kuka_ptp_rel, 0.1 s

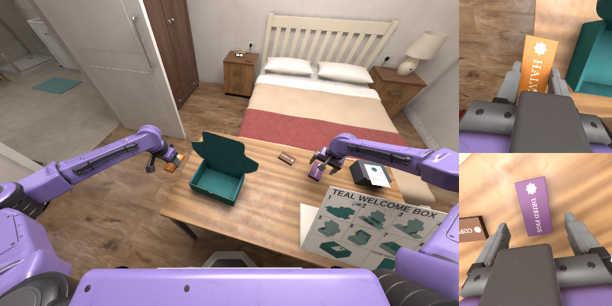R joints 113 58 33 86 -71 -56 78, 542 -460 75, 16 -13 -98, -62 -79 0, 89. L joints 77 61 91 104 -79 -83 46, 533 262 127, 19 -8 -98, -38 -92 0, 44. Torso joints 787. Base. Head 0 52. Camera 125 0 716, 62 0 -79, 0 -100 0

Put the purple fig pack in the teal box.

R: PTP_REL {A1 -2.29, A2 -1.34, A3 0.14, A4 -1.94, A5 0.37, A6 1.95, A7 -0.96}
L: PTP_REL {A1 0.00, A2 0.14, A3 0.01, A4 0.17, A5 -0.04, A6 0.03, A7 0.03}
L: GRIP(40.6)
